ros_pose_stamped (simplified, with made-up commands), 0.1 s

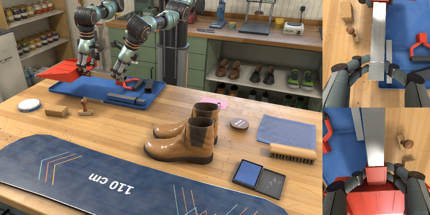R 655 -115 1065, 1 -10 -100, 100 2 1, 31, tips 0 -24 145, 12 24 146, -12 24 146. L 655 43 1067, 1 -44 -90, -100 -1 -1, 23, tips 0 21 144, 12 -19 146, -12 -19 146. Base. Camera 1579 631 1550, -79 -34 -51, -39 92 0
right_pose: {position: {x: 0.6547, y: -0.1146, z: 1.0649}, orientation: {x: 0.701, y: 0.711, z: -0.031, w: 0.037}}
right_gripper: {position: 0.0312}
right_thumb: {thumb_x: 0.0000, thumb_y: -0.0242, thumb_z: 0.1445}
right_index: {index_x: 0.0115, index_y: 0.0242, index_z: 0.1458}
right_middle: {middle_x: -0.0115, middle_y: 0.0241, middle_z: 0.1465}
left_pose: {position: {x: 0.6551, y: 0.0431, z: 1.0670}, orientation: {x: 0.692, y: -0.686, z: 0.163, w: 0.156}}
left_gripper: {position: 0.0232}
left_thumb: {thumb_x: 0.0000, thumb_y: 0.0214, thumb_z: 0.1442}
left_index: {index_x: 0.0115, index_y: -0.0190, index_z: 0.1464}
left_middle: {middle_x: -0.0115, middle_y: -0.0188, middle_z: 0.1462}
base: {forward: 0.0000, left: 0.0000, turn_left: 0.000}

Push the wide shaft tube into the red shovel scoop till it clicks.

right_pose: {position: {x: 0.6543, y: -0.1062, z: 1.0666}, orientation: {x: 0.701, y: 0.711, z: -0.033, w: 0.040}}
right_gripper: {position: 0.0165}
right_thumb: {thumb_x: 0.0000, thumb_y: 0.0099, thumb_z: 0.1285}
right_index: {index_x: 0.0115, index_y: -0.0046, index_z: 0.1350}
right_middle: {middle_x: -0.0115, middle_y: -0.0059, middle_z: 0.1325}
left_pose: {position: {x: 0.6553, y: 0.0339, z: 1.0676}, orientation: {x: 0.692, y: -0.685, z: 0.163, w: 0.156}}
left_gripper: {position: 0.0084}
left_thumb: {thumb_x: 0.0000, thumb_y: -0.0128, thumb_z: 0.1262}
left_index: {index_x: 0.0115, index_y: 0.0099, index_z: 0.1325}
left_middle: {middle_x: -0.0115, middle_y: 0.0090, middle_z: 0.1334}
base: {forward: 0.0000, left: -0.0001, turn_left: 0.000}
